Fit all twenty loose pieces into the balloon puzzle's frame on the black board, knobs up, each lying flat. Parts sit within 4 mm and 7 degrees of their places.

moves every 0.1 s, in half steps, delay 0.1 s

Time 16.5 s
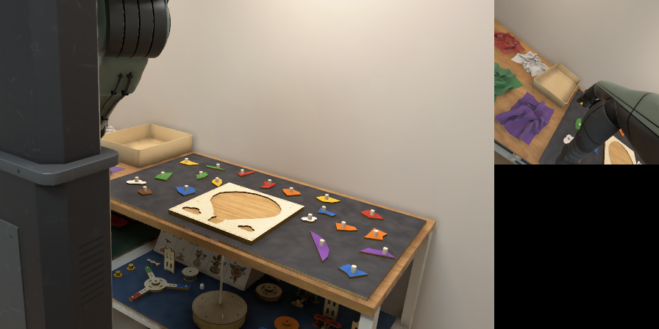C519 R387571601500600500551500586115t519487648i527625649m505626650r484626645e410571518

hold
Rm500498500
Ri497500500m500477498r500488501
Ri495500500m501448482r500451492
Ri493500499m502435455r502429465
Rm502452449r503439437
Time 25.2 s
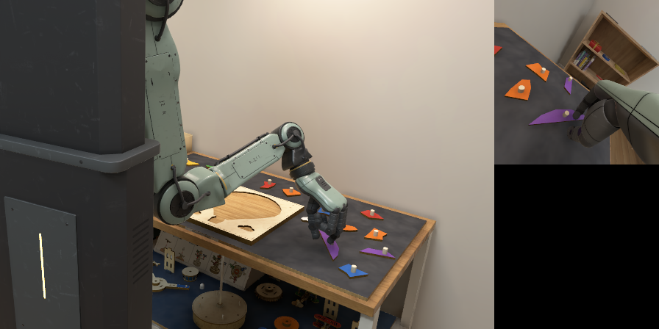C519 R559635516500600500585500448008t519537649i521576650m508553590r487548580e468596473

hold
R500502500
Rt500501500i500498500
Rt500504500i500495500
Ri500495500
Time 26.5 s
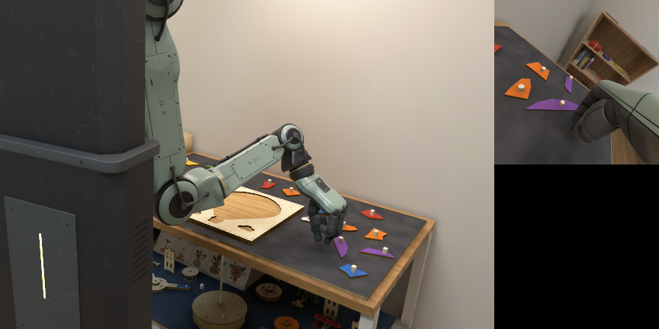C519 R559633516500600500585500448000t520545648i522566650m508553590r487548580e468596473

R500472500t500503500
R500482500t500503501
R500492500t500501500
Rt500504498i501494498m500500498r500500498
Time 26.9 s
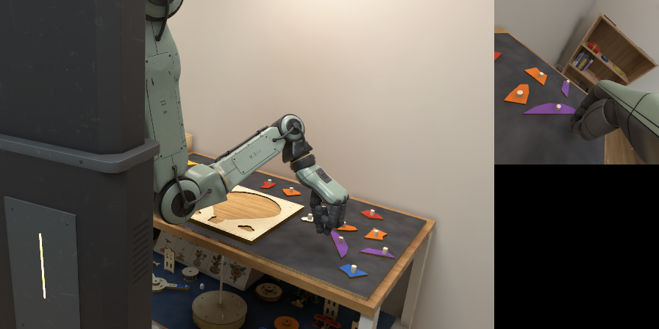C519 R559628516500600500585500448000t520547649i523564651m508553590r487548580e469596474

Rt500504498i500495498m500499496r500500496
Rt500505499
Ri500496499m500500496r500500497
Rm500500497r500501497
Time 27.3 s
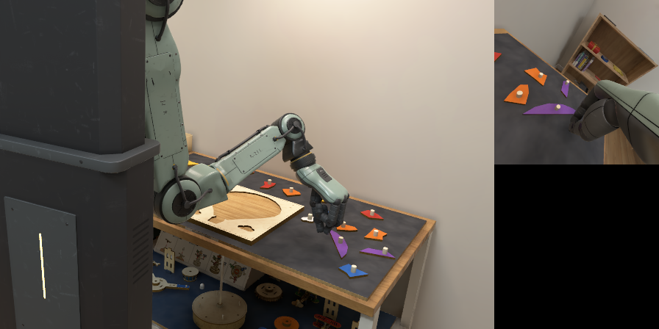C519 R559628516500600500585500448000t519548649i522563650m508552586r487548576e469596474

hold
R505500504t500500499i500499499m500500501r500501500
R513500506500502500500t500493499i499508500m500500504r500499504
R531500512500508500500t500489499i498515501m500500506r500499506
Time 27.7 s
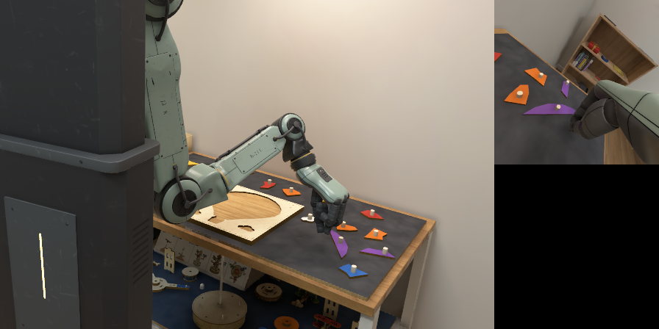C519 R560628517500600500585500447000t519546649i522562650m508552584r487550574e470596475

R544500518500512500500i499512500
R548500522500512500500i499508499
R545500520500510500500i500502499
R528500511500506500500t500500501
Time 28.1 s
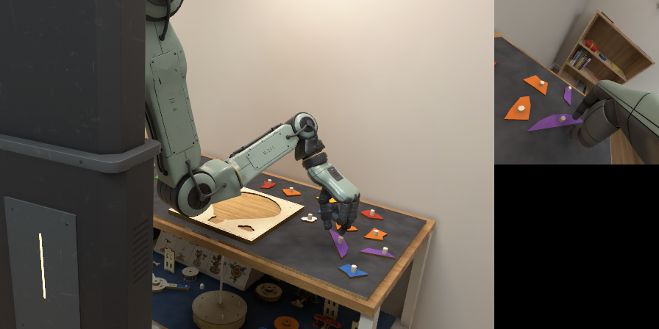C519 R569628521500600500580500441008t519537648i521575650m508552590r487548580e480593482

R512500504
R503500501499502498500
hold
hold
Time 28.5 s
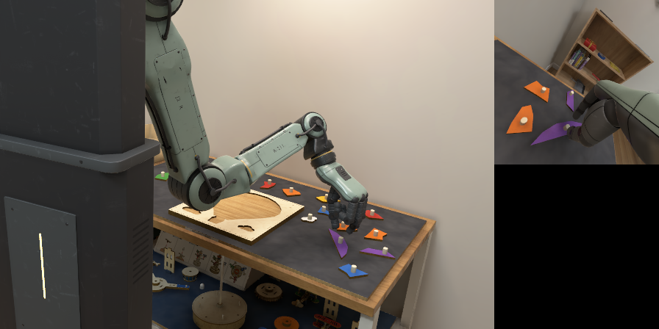C519 R572628522500600500579500439008t519537649i521575650m508552590r487548580e481592484

hold
hold
R500510500
R500520500
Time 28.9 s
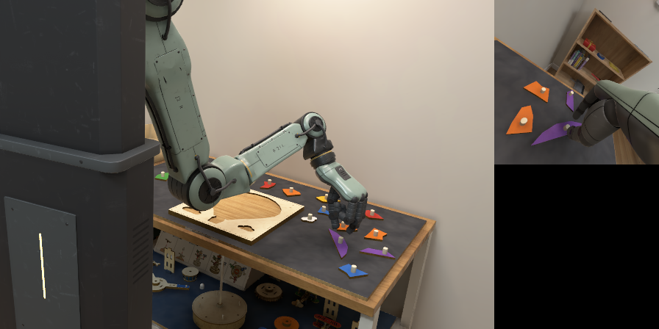C519 R572629522500600500579500439008t519537649i521575650m508552590r487548580e481592483

R500526500
R500528500
R499524498
R499516498
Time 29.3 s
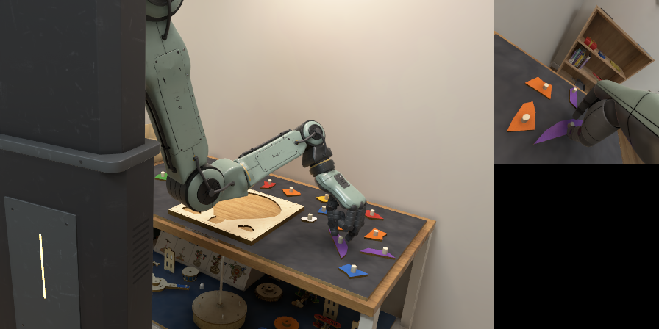C519 R572635522500600500579500439008t519537649i521575650m508552590r487548580e480592483

R500508500
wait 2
Rt500503499i500499500
Rt500506499i500496500
Rt500506500
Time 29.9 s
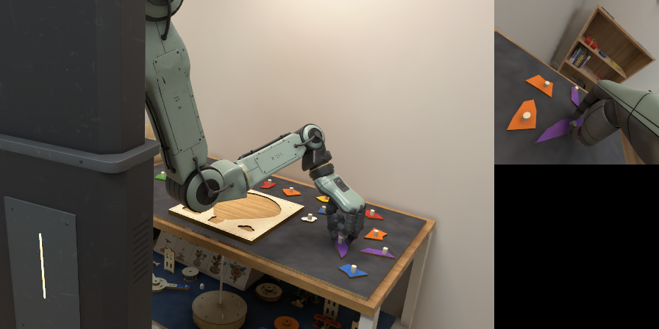C519 R572636522500600500579500439006t519538649i521575650m508552590r487548580e480592483

Ri500496500
Rt500501500
Rt501505498i501494498m500500497r500500497
Rm500499496r500500496
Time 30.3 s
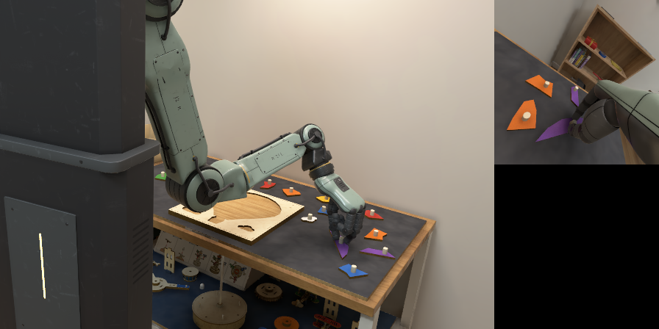C519 R572636522500600500579500439000t519542649i521571650m508552590r487548580e480592483

R500492500t501506498i501494498
R500484500i501495499m500500496r500500497
R500472500m500500496r500500497
R497466499m500500496r500500497
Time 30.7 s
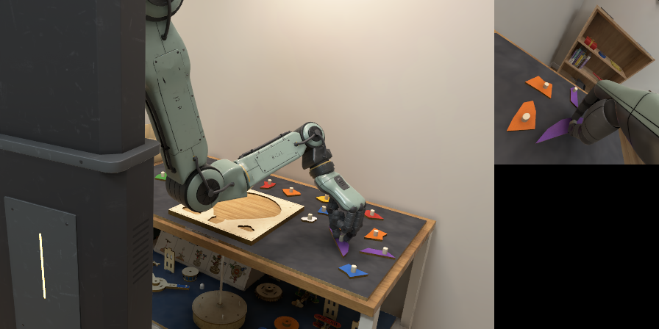C519 R572633522500600500579500439000t520543648i522570650m508552585r487549575e481592483

R500472500m500500496r500501497
R500484500m500500496r500501497
R500492500
Rm500501498r500501498
